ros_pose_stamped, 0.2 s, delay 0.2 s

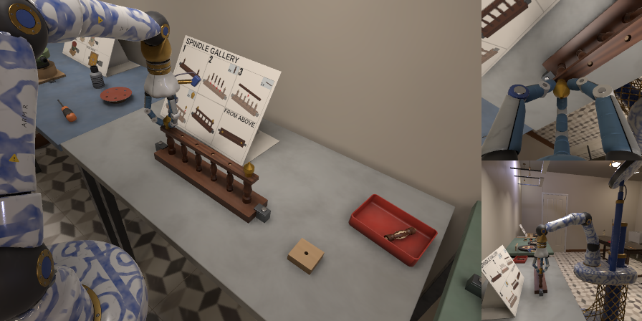R 505 310 141, 1 0 -100, -89 -46 0, 21, tips 0 -19 146, 17 8 146, -14 9 145. Base. Camera 128 -358 616, 55 54 -64, 72 -70 3
pose: {position: {x: 0.5053, y: 0.3098, z: 0.1410}, orientation: {x: -0.853, y: 0.521, z: -0.003, w: 0.000}}
gripper: {position: 0.0207}
thumb: {thumb_x: 0.0000, thumb_y: -0.0192, thumb_z: 0.1464}
index: {index_x: 0.0171, index_y: 0.0084, index_z: 0.1459}
middle: {middle_x: -0.0144, middle_y: 0.0087, middle_z: 0.1453}
base: {forward: 0.0000, left: 0.0000, turn_left: 0.000}

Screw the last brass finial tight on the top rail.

pose: {position: {x: 0.5024, y: 0.3099, z: 0.1394}, orientation: {x: -0.800, y: 0.600, z: -0.002, w: -0.004}}
gripper: {position: 0.0237}
thumb: {thumb_x: 0.0000, thumb_y: -0.0210, thumb_z: 0.1459}
index: {index_x: 0.0197, index_y: 0.0093, index_z: 0.1460}
middle: {middle_x: -0.0147, middle_y: 0.0101, middle_z: 0.1453}
base: {forward: -0.0001, left: 0.0000, turn_left: 0.000}
